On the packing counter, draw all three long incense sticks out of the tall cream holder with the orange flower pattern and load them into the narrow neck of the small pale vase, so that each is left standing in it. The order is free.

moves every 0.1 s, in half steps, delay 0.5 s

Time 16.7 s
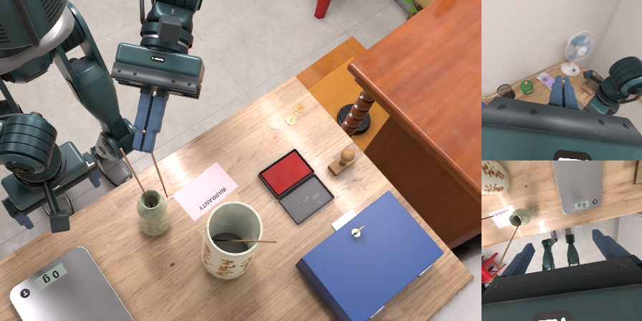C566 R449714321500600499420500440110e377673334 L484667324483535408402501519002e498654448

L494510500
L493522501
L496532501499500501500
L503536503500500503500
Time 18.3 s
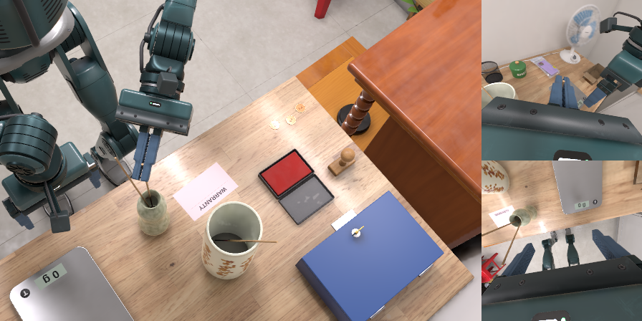C566 R449714321500600499420500440110e377673334 L481702328481536408402497519002e502658447

hold
hold
L500498500500500500520
hold
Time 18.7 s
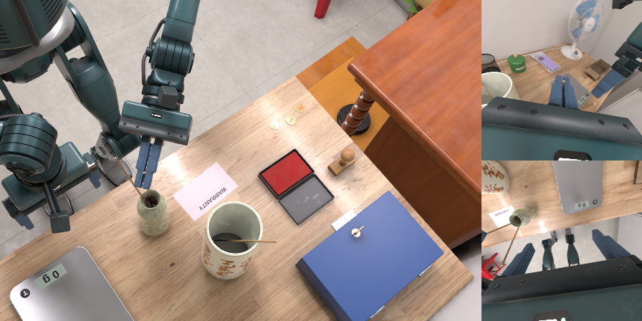C566 R449714321500600499420500440110e377673334 L481710328481536408402497519002e503660445

hold
hold
hold
hold
L500490500
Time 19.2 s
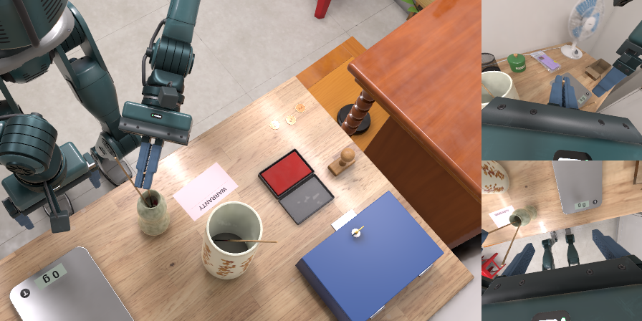C566 R449714321500600499420500440110e377673334 L481710329481536408402497519011e503660446

L501474499
L512452495500496503503
L533434492498490507500
L562442485499484511510
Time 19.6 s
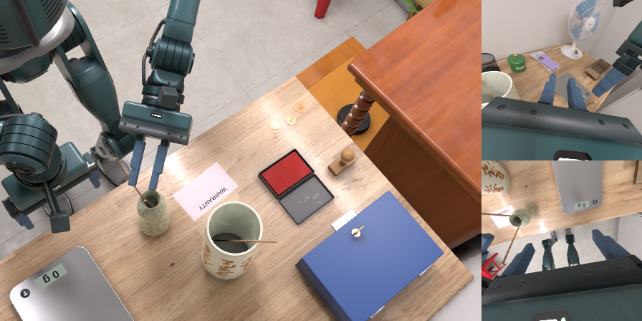C566 R449714321500600499420500440110e377673334 L481710329481536408402497519022e503660446

L593470478502482514500
L610498473502480514500
L616510471502478514500
L615516472502478514500
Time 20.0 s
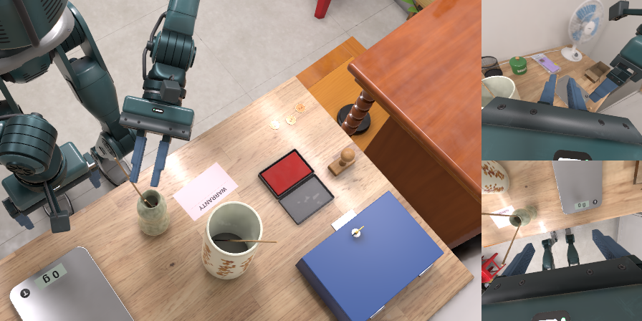C566 R449714321500600499420500440110e377673334 L483703328483535408402496517025e502659447

L610526473504478513500
L605538476502480511500
L596548478502482509500
L579548483503484506500
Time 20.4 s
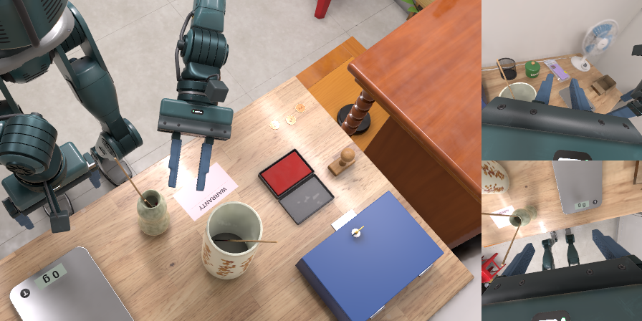C566 R449714321500600499420500440110e376673334 L505698322493535407401485502032e507664446

L555540486503490503500
L530524492501494501500
hold
L503502500
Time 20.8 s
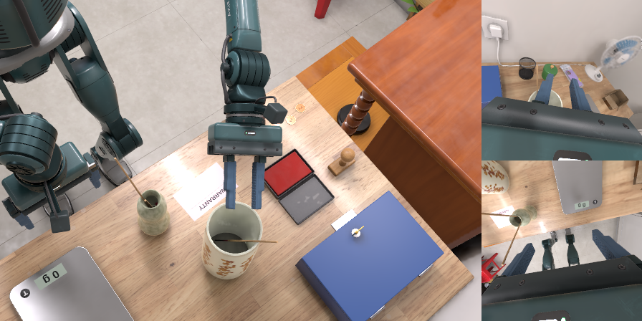C566 R449714321500600499420500440110e377673334 L527705317503537407404477488032e512674441

hold
L500500500
L499502493
L500506482501500501500
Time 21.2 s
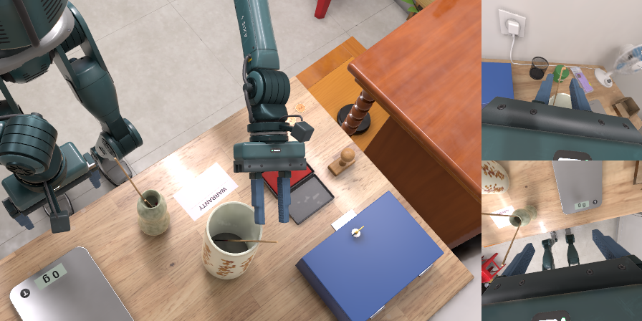C566 R449714321500600499420500440110e377673334 L535711315507539408405475482032e513679437

L502514466
L502518452501500501500
L502520452501500501500
L501516462
L501510477500500500500
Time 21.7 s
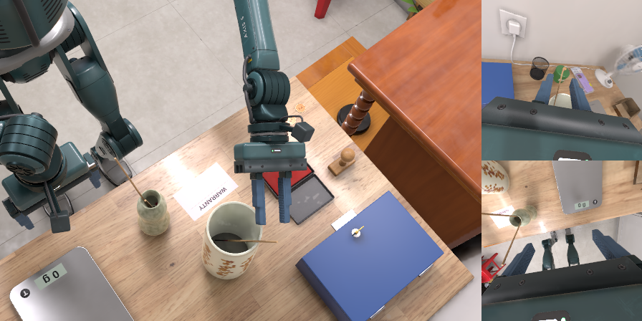C566 R449714321500600499420500440110e377673334 L535711314507538408405475482032e513680435

hold
hold
hold
L500500500500500500468
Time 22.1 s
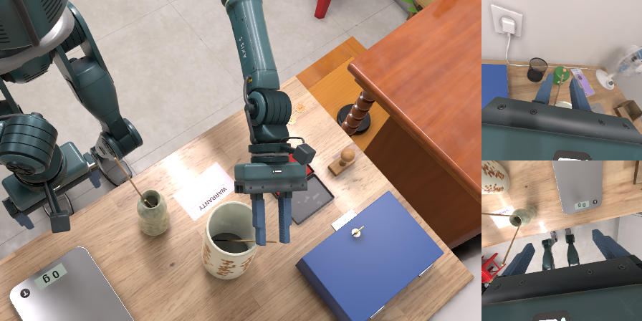C566 R449714321500600499420500440110e377673334 L536715305507540408405474482032e510687426

hold
hold
hold
hold
hold
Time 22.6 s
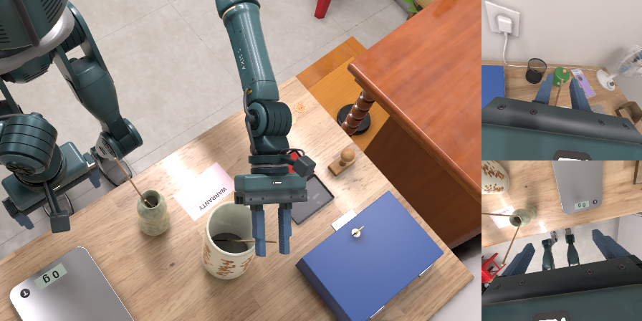C566 R449714321500600499420500440110e377673334 L536715304507540408405475482032e510688425

L503492497
L507476493
L510450493499500499500
L510424496493500495500
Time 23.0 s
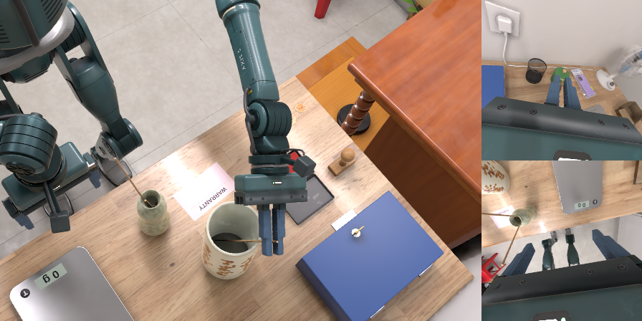C566 R449714321500600499420500440110e377673334 L536715303507540408405474482005e510688424

L505402506486500491500e491462511
L499394517481500488500
L490392528478502485500
L480394537475504485500
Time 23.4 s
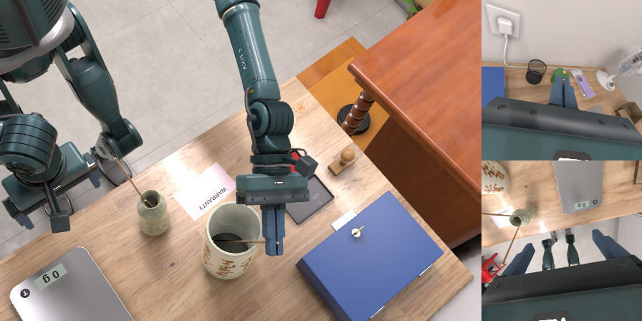C566 R449714321500600499420500440110e377673334 L537713303507540409405475482002e509688424

L471396542475508485500
L467398544477510486500
L463400539481512488500
L460400533486514491500
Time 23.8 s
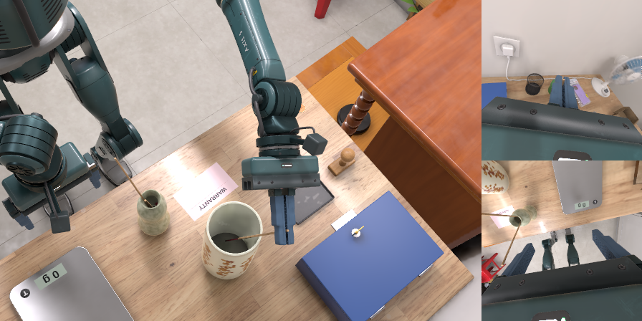C566 R449714321500600499420500440110e377673334 L537692305509530405403480484002e508679428

L450410531492516494500
L433430533494518497500
L413460538496518498500
L403490542497518500500
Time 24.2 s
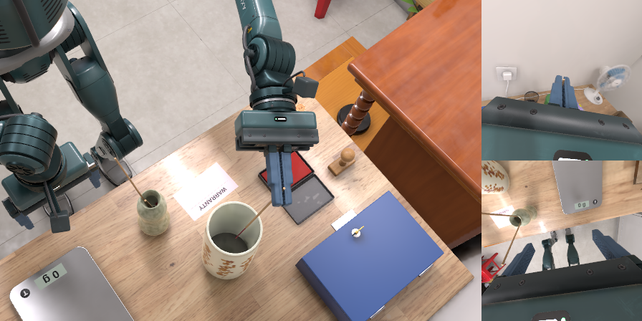C566 R449714321500600499420500440110e377673334 L531671313506512401401488493002e511673440

L402514543500518500500
L404532543500516500500
L413546541500512500500
L426558534500510500500
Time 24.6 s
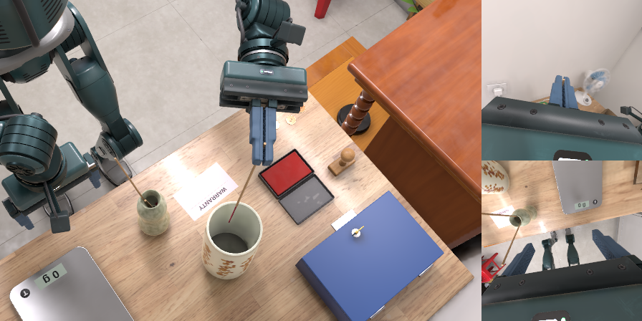C566 R449714321500600499420500440110e377673334 L519654320495506400400492505002e511668448

L444558524
L462548515
L478530509
hold
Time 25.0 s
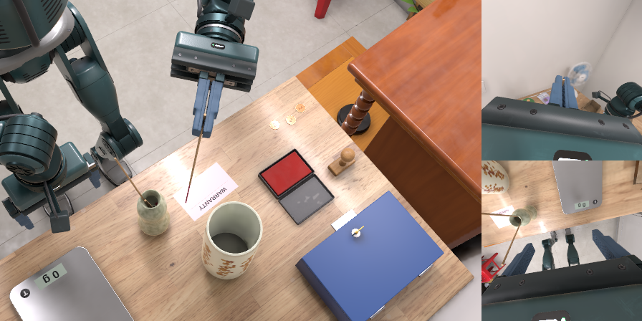C566 R449714321500600499420500440110e377673334 L499658329484505401402493516002e511665458

L499502501
hold
L500500500
L500508500
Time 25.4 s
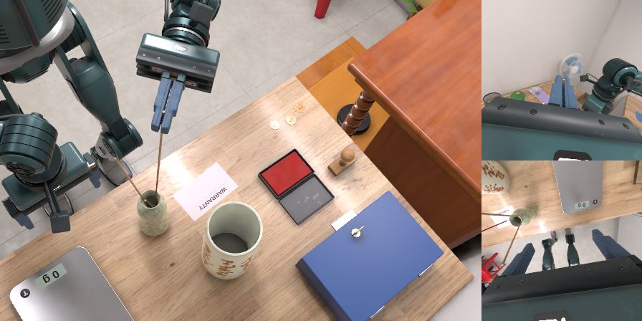C566 R449714321500600499420500440110e377673334 L488668334480505402402492519002e510663461

L500520497
L499530499499500499500
L496534498
L496540498
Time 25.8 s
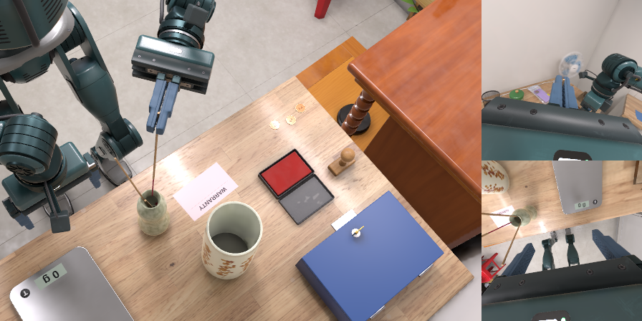C566 R449714321500600499420500440110e377673334 L488669335480505402402492519002e510663461

L496548498501500499500
L496558498
L494568497
L494580497
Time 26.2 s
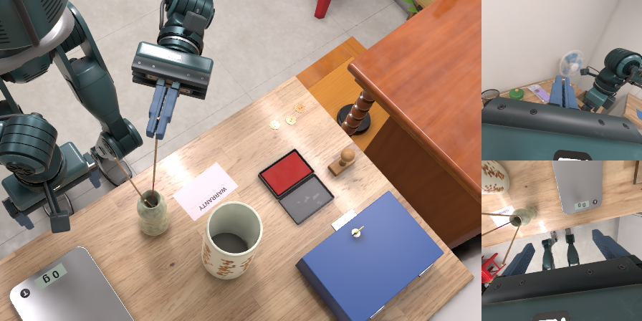C566 R449714321500600499420500440110e377673334 L487674334480504402402493519002e511665461

L493584495
L494580497
L494572497
L494558500500502500500
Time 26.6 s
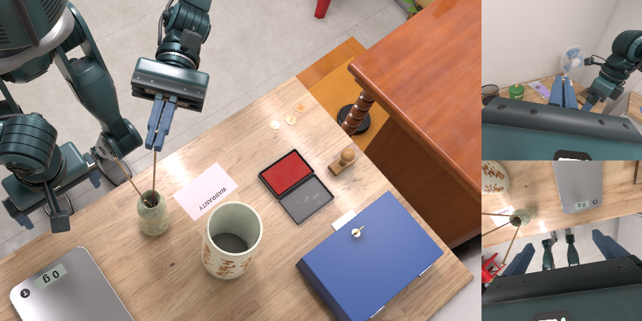C566 R449714321500600499420500440110e377673334 L486684334481505402402493519002e512667459

L496540498
L499522499
hold
L499502501
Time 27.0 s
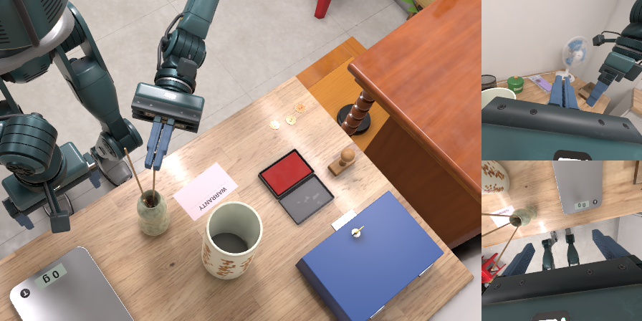C566 R449714321500600499420500440110e377673334 L485701333481505402402493519002e516673455

hold
L500500500
hold
L500500500500500500520
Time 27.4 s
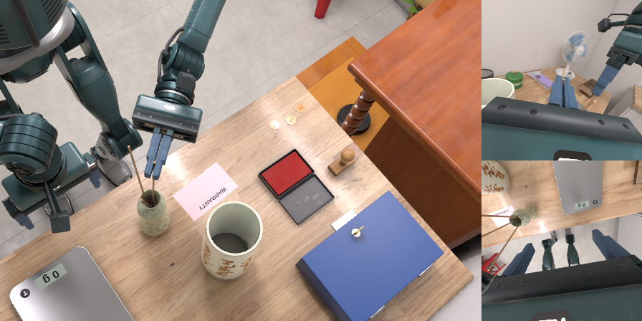C566 R449714321500600499420500440110e377673334 L485708333480505402402493520002e518678452

L500500500
hold
hold
hold
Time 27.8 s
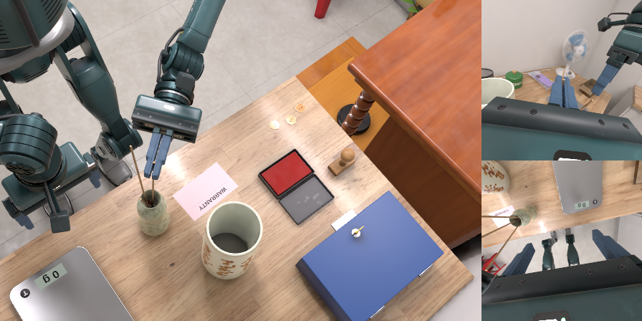C566 R449714321500600499420500440110e377673334 L485708333480505402402493520002e518678452

hold
L500490500
L500472500
L501444501500500500518
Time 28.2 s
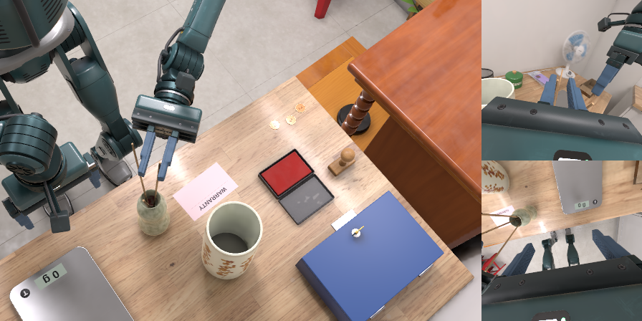C566 R449714321500600499420500440110e377673334 L485708333480505402402493520022e518678452

L502418509
L506406522500498500539
L508406539
L508422544500500500532
L508444539
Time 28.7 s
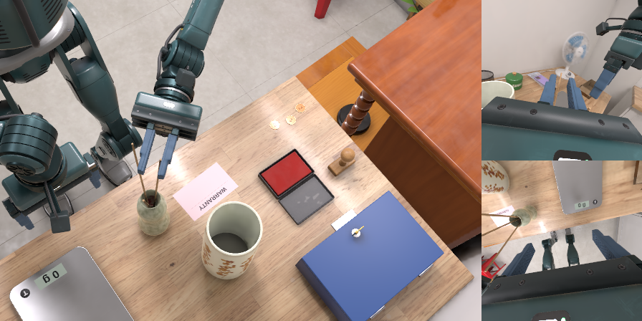C566 R449714321500600499420500440110e377673334 L485704333480505402402493520022e518677453

L507470523
L502488509
hold
hold
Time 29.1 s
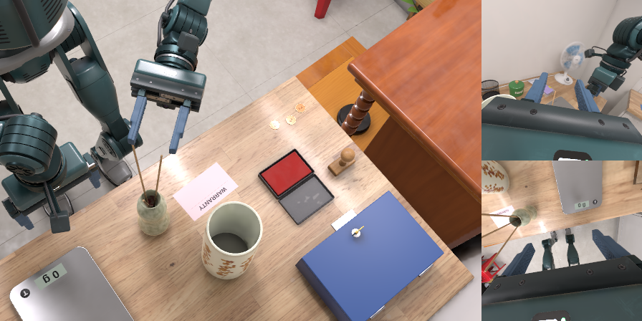C566 R449714321500600499420500440110e377673334 L486686338481505402402493519057e514669461

hold
hold
hold
hold
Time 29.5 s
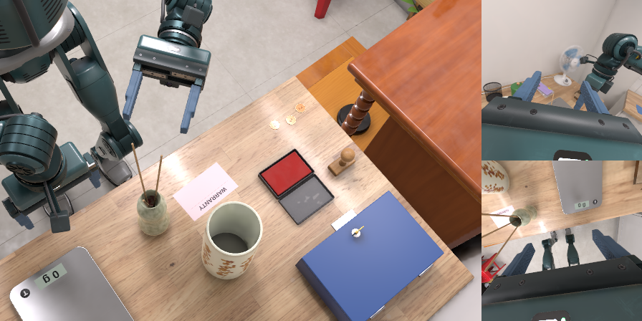C566 R449714321500600499420500440110e377673334 L486680343480505402402493520075e513666468

hold
hold
hold
hold
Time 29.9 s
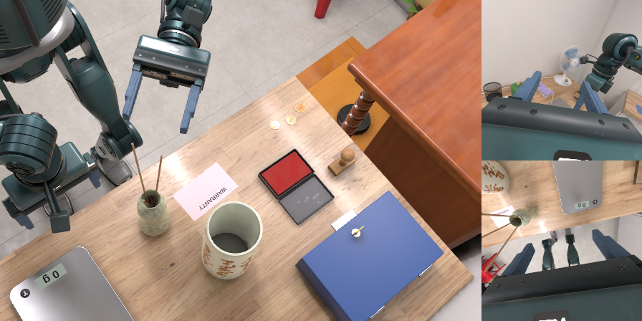C566 R449714321500600499420500440110e377673334 L486680343480505402402493520075e513666468

hold
hold
hold
hold
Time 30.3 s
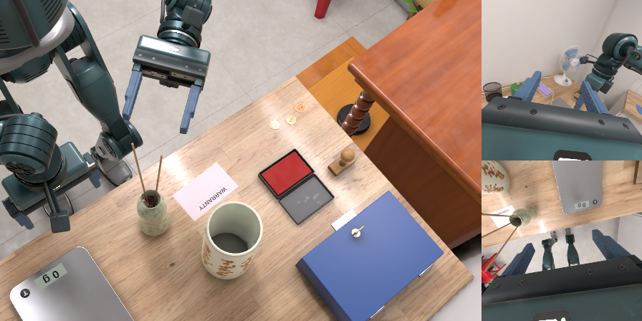C566 R449714321500600499420500440110e377673334 L486680343480505402402493520075e513666468

done
